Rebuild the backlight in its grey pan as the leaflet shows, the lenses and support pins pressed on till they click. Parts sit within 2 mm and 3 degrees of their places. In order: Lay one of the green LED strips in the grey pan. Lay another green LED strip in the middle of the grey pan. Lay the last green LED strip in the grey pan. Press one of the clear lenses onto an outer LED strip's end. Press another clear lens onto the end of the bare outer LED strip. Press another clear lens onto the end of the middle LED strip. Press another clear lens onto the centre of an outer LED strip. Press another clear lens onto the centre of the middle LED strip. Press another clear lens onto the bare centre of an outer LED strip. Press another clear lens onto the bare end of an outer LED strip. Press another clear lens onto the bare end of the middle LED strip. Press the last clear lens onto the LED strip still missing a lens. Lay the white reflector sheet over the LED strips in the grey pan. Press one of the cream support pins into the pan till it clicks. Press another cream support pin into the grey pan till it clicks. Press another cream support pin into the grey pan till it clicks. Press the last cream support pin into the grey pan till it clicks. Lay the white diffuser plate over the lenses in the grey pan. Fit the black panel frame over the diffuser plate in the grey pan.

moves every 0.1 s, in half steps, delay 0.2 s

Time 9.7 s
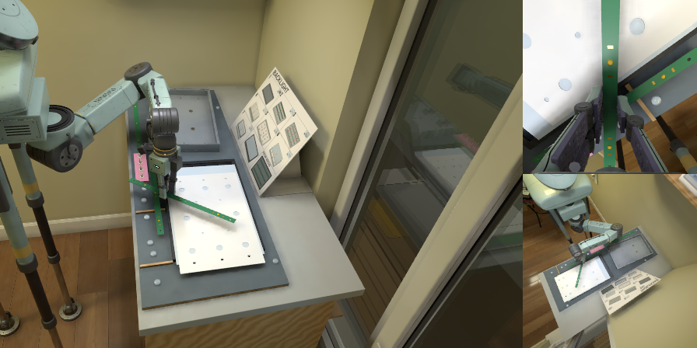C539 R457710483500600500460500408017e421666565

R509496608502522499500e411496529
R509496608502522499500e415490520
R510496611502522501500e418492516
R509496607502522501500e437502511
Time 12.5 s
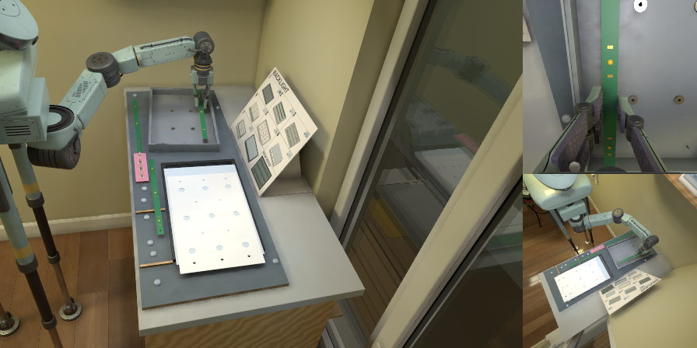C539 R468711615500600500402500482017e388669577

R500514500
R500510500500500500510
R500504500500500500508
hold
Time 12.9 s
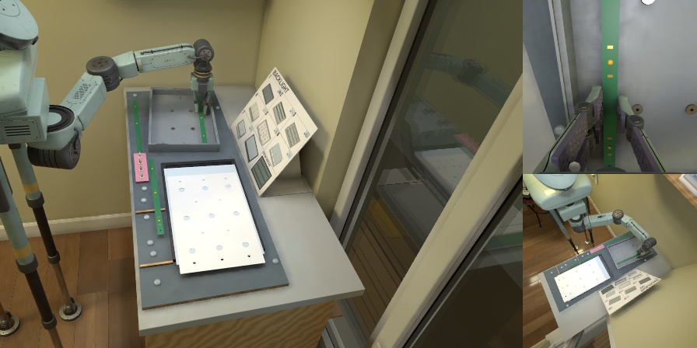C539 R468718615500600500402500481017e387672578

hold
hold
hold
R496474470500498500500
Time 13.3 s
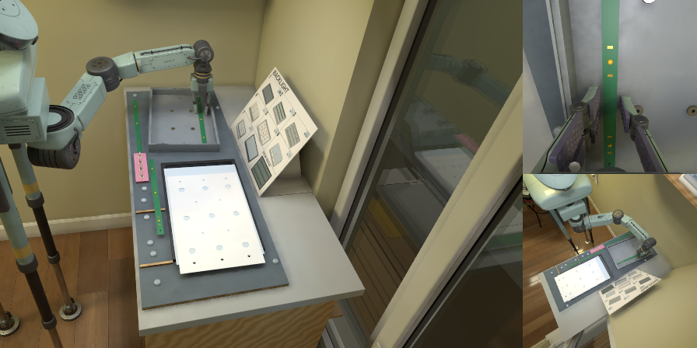C539 R468718615500600500402500481025e387672578

R491452435e469472498
R485456413500498500500e459470497
R481476399e457480498
R480490393498498501500e463488498
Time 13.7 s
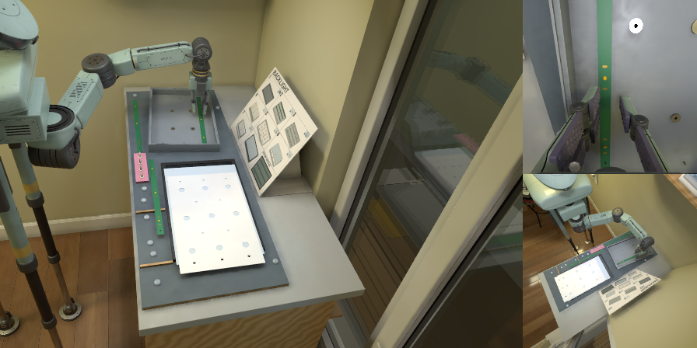C539 R466712606500600501402500481025e384670578

R482492393e469492498
R480494393496498501500e476492497
R480494393496498501500e480490496
R480496393497498503500e487488496
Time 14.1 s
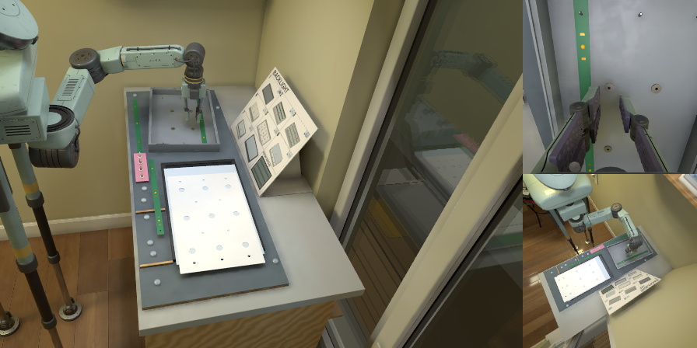C539 R463709584500600501402500480025e375666577

R481496391497498503500e495488496
R481496391496496501500e495488496
R480494393e501488496
R480494393e510482494
